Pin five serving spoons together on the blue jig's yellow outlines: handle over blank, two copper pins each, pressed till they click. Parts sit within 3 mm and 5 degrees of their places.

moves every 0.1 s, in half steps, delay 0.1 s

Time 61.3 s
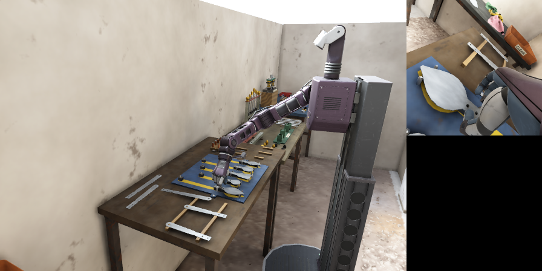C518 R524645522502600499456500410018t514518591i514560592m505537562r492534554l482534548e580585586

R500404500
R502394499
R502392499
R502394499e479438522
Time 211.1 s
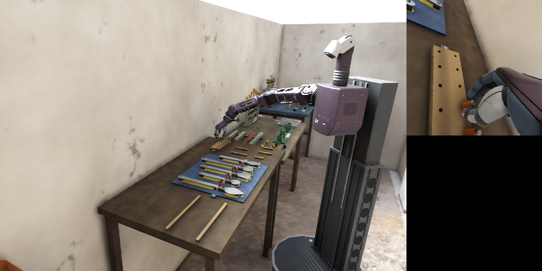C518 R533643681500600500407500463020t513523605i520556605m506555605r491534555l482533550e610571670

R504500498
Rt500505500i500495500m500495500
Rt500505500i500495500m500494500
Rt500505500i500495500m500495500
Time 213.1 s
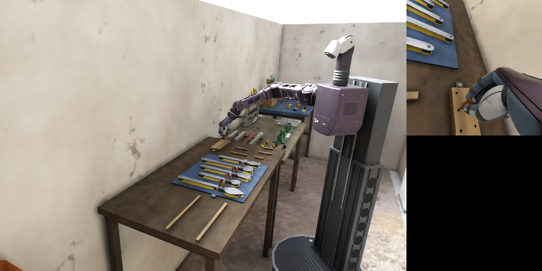C518 R537630654500600501407500463004t513532604i520549605m504546605r492533549l482533544e619562675

R519500381e480498493
R517498382e474502489
R518500384r500501499l500501500e470512486
R518500384
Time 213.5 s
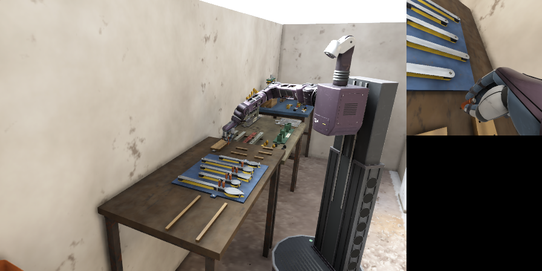C518 R541631631500600501407500463004t512531604i520549605m504546605r492534548l482534543e616562674

R518500384
R517498382
R516498385
R516500385
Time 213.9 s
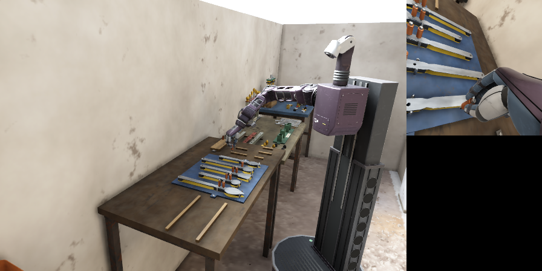C518 R545630608500600500407500463004t512531604i520549605m504546605r492535547l482535543e607566669

R517500386r500501499e436528447
R517504391e437524444
R516510404e445526443
R513520427
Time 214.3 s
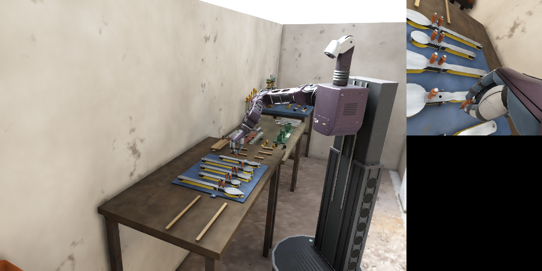C518 R548631587500600500407500463004t512531604i520549605m504546605r492536547l482535543e595572659

R507526456
R504524479
hold
hold
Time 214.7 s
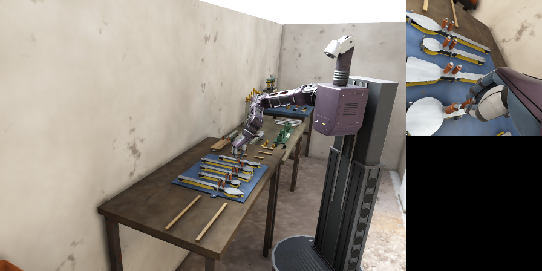C518 R549636579500600500407500463004t512531604i520549605m504546605r492536547l482535543e589577652

hold
R502502499
R502506499t501512496i498492497
R503510501
R502508499
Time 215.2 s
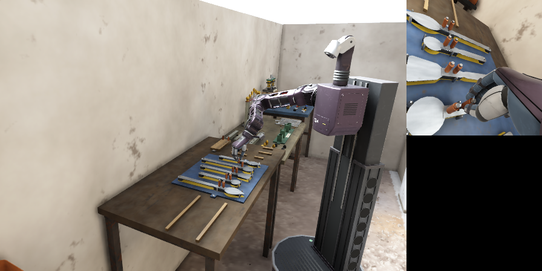C518 R549637579500600500407500463004t512532604i520549605m504546605r492536547l482535543e590578651

R502508499
R501510497
R504512498
R504514498
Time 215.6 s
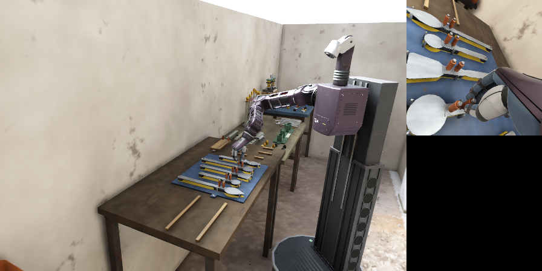C518 R549639579500600500407500463004t512532604i519549605m504546605r492536547l482535543e590579651

R504516498
R504518498
R503516501
hold
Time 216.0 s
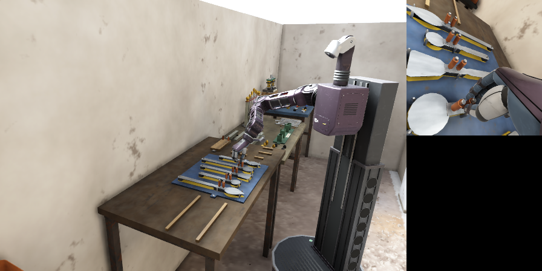C518 R549640579499600500407499463003t512532604i519549605m504546605r492536547l482535543e590580651

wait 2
R502504499t500506498i499496498m500498499
R502500499t500501500i500499500m500499500
R502498499t500498500i500502500m500502500
R502494499t500496500i500504500m500504500
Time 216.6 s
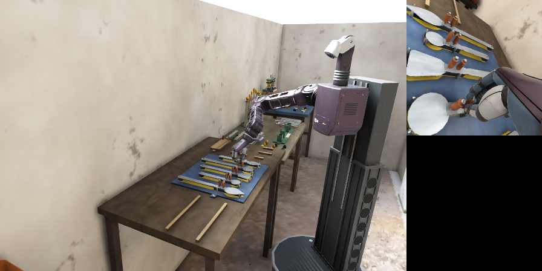C518 R549640579500600500407500463005t512531604i519550605m504546605r492536547l482535543e590580651

R503482501t500493500i500506500m500508500r500500501l500500501
R502466506i500506500m501508500r500499505l500499503
R502460530i500502500m501505500r500499504
R499462559l501499504
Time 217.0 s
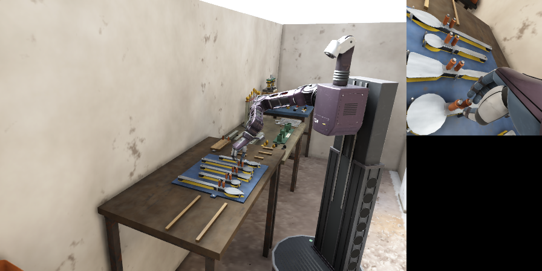C518 R550637580500600500407500463017t512525604i520556605m504554605r492535548l481534544e590578652

R501474589r500498503l501499503
R500488608l501499503
R500496617r500499503
R499500620
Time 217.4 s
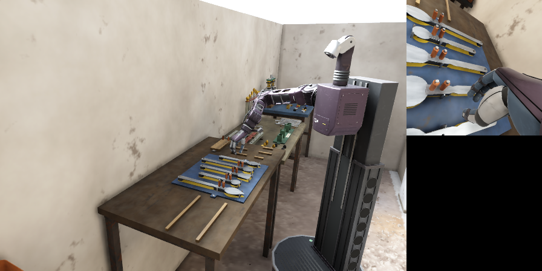C518 R549632595500600500407500463020t512524604i519556605m505556605r492533553l482533549e600571663

R498500618l500500501
R500500617r500501501
R499500620
R499500620
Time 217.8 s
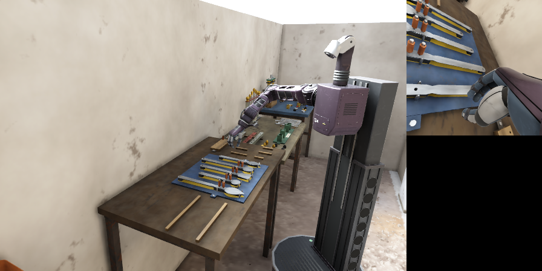C518 R549632619500600500407500463020t512524604i519556605m505556605r492533555l482532550e614565673

R499500620
R498498618
R498498618
R498498618
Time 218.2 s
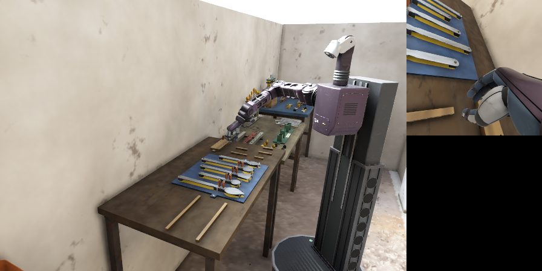C518 R548632643500600500407500463020t512524604i519556605m505556605r492534555l482532550e624560677

R497500616
R498500618
R497504616
R499512609
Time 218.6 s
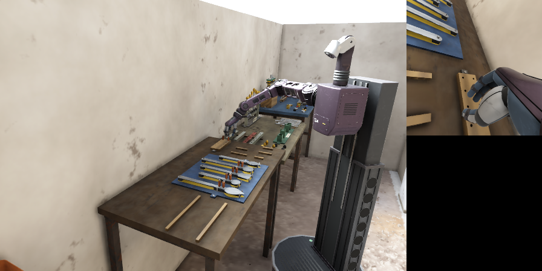C518 R547632667500600500407500464020t512524604i519556605m505556605r492534555l482532550e627558678

R498530583
R500548552
R500550522
R501540506
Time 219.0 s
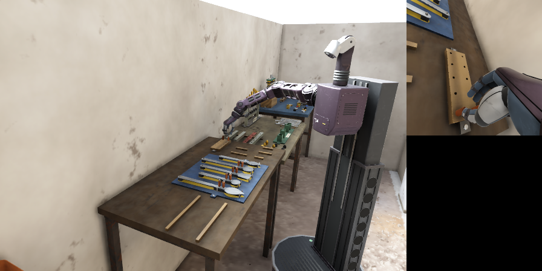C518 R547637684500600500407500463020t512524604i519556605m505556605r492534555l482532550e623562676

R501520497
R501506497
hold
hold
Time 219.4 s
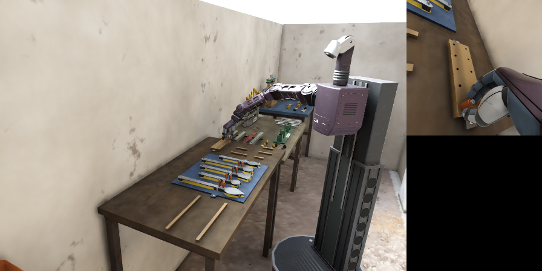C518 R547643685500600500407500463020t512524604i519556605m505556605r492534555l482532550e620564675

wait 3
R498500496
hold
hold
R501498497
hold
hold
Rt500505500i500496500m500496500
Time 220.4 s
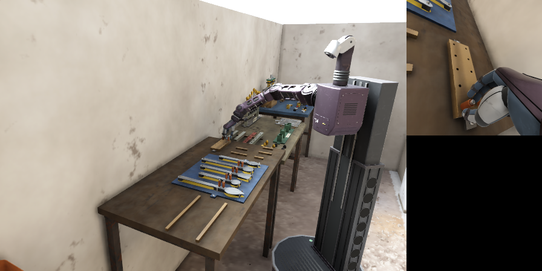C518 R547643685500600500407500463020t512524604i519556605m505556605r492534555l482532550e620565675

hold
Rt500505500i500496500m500496500
Rt500504500i500495500m500496500
Rt500504500m500496500
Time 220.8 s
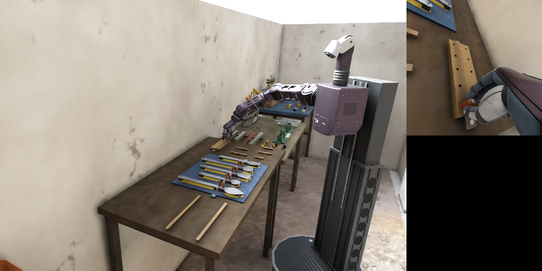C518 R547643685500600500407500463010t512529604i520551605m505551605r492534555l482532550e620565675

Ri500495500m500496500
R501498497t500499500i500501500m500495500
Rm500495500
Rt501505499i500497499m500500499
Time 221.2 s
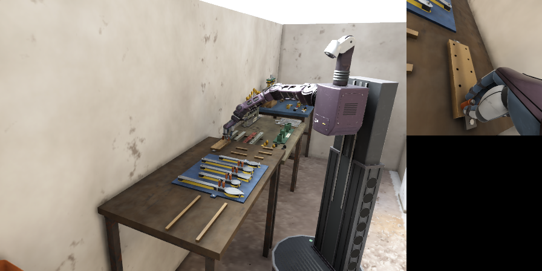C518 R547643685500600500407500463008t512528605i520550606m505547605r492534555l482532550e620565675

Rt501511497i499494499m500500499r500500499l500501499
Rt501509497r500500497l500500498
Rt501508497m500498499
R501490497t501508498i499493498m500497499r500500498l501500498
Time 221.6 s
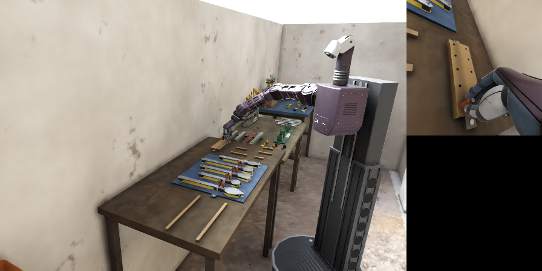C518 R547643685500600500407500463005t512531604i520550606m505547605r492534553l482533549e620565675

R501478497i499493497m500497498r500500498l501500498
R502458490t501509497r500500498
R504440479t502510497r500500498l500500498
R508440453r500500498
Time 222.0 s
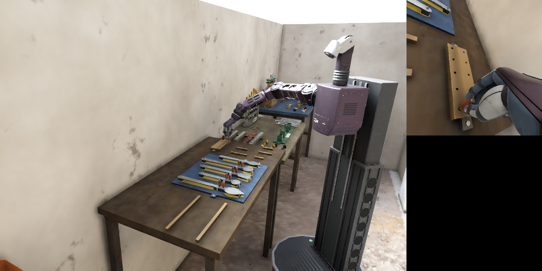C518 R547638684500600500407500463004t512531604i520549606m506546604r492534551l483533547e622563676

R515456422t502510497i498493498r499500498l500500498
R519476396t502511496i498492498m499496499r499501498l500501498
R520490383t502512496i498491497
R520498383r500501499
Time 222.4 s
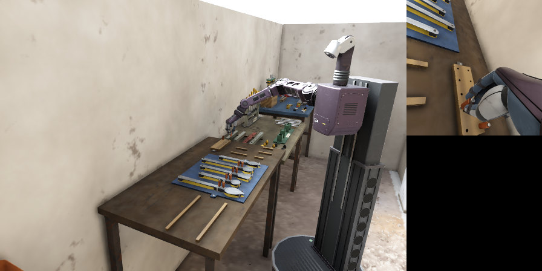C518 R550630669500600501407500463004t512532604i520549606m505546604r492534548l482533544e629557678

R520500383m500498499r500501499l500501499
R519500381
R519498381
R520500383
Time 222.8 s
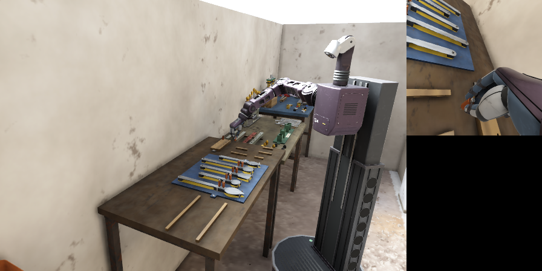C518 R554630646500600501407500463003t512532604i520549606m505545604r492535547l482535543e630556679

R521500385
R520500383
R518498384
R518500384
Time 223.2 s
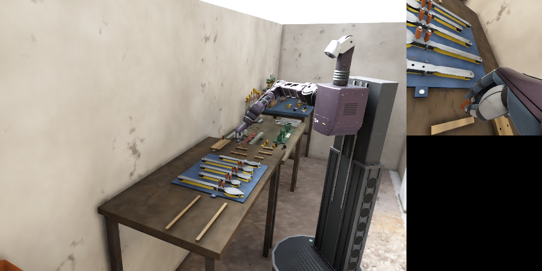C518 R558630624500600500407500463003t512532604i520549606m505545604r492535547l482535543e625560677

R520500383e436540473
R519504392e433540465
R516510404t503511496i498490496r500501499
R513522427
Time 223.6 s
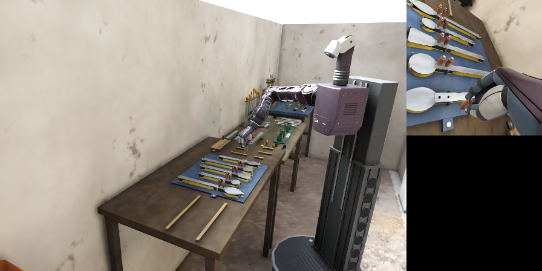C518 R561631603500600500407500463003t512532604i520549606m505545604r492535547l482535543e612568672

R509528455
R505524481
hold
hold
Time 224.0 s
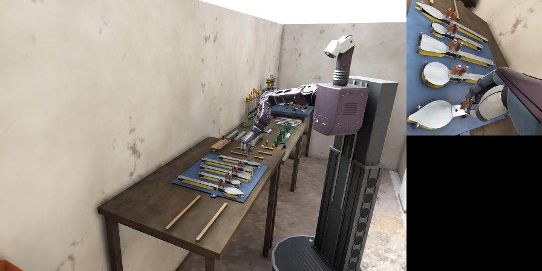C518 R563635595500600500407500463003t512532604i520549606m505545604r492536547l482535543e605575666

hold
R501500497
hold
R501502497t504513496i498489496
R502506499
R502508499
R501508497i497488495
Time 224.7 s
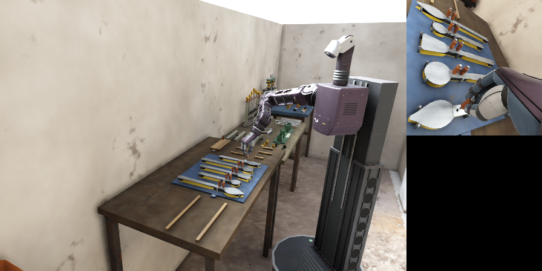C518 R563636595500600500407500463003t512532604i521549606m505545604r492536547l482535543e605575666

R501508497
R501510497
R502512499
R502514499
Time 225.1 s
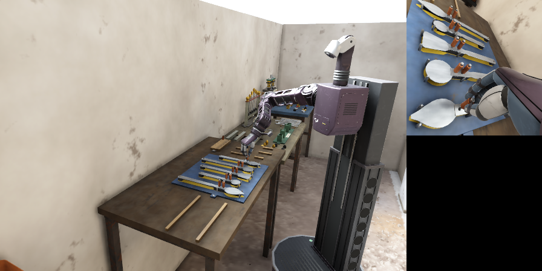C518 R563638595500600500407500463002t512532604i521549606m505545604r492536547l482535543e605576666

R503514501
R503516501
R501516502m501500500
R500512500
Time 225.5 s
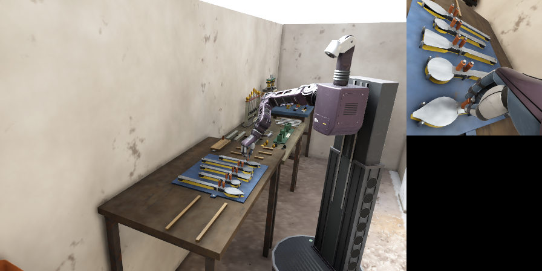C518 R563640595500600500407500463002t512532604i521548606m505544604r492536547l482535543e606577665

hold
hold
R500504500t502506498i498494498
R500500500t499500500i499500500
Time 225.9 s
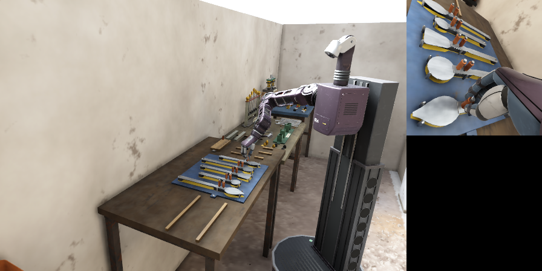C518 R563641595500600500407499463002t512532604i521549605m506545604r492536547l482535543e606577665

R500498500t500498500i500502500m500502500
R500494500t500496500i500504500m500505500
R500480500t501492500i500506500m500509501r500500501l500500501
R499466507i499506499m500508501r500498505l501498502
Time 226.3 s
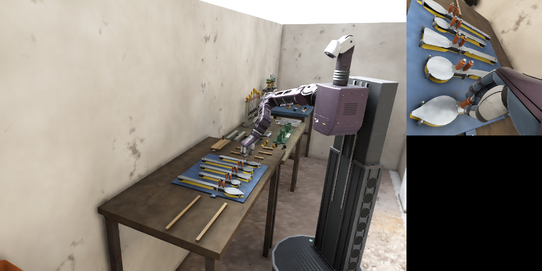C518 R563640595500600500407500463009t512529605i521552606m506548604r492536547l482535543e606577666

R494458531t500496500i499502500r500499504l500499504
R486462560t500499500i499500500r500498504l500499503
R477476590r500499504
R472490608r500500504l500500501
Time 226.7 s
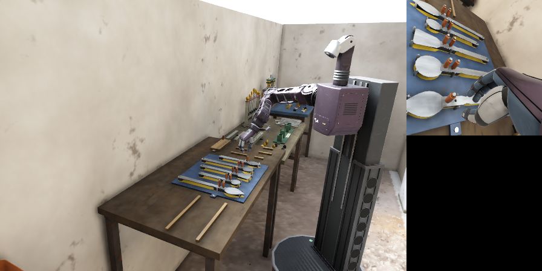C518 R561633603500600500407500463020t512523605i520556606m506555605r492534552l482533547e610571670

R469498617l501500501
R468500620
R468500620r500500501l500500501
R469500617l500500501
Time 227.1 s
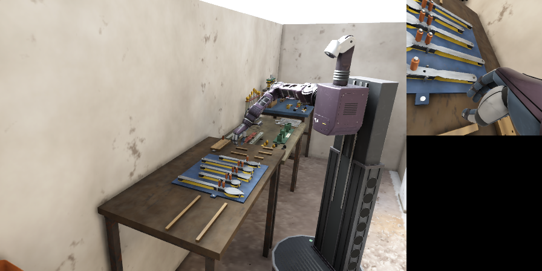C518 R555632626500600500407500463020t512523605i520556606m506555605r492534555l482533548e621562676

R469498617l500500501
R468498620l500500501
R469498617l500500501
R469500617
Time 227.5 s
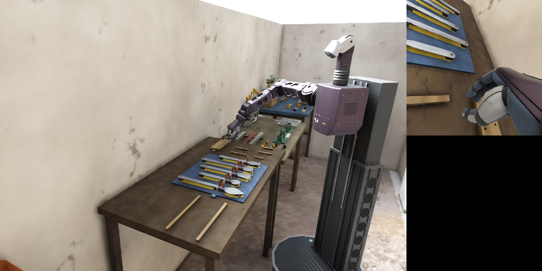C518 R549632650500600500407500463020t512523605i520556606m506555605r492534556l482533549e626559678

R469500617
R469500617
R469502615
R471510612
